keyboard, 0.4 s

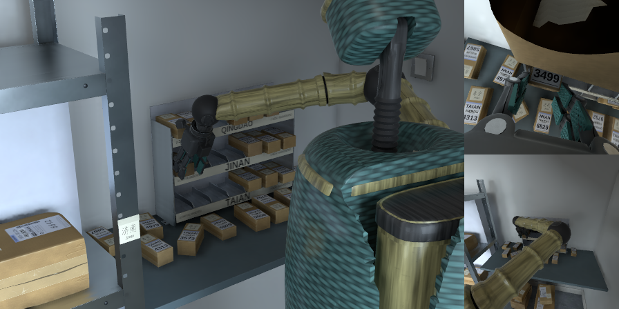R -137 708 1765, -27 88 38, 81 0 59, 53. Base. Camera 910, 0 35 94, 100 1 0

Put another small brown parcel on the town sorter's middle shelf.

> d1 z15
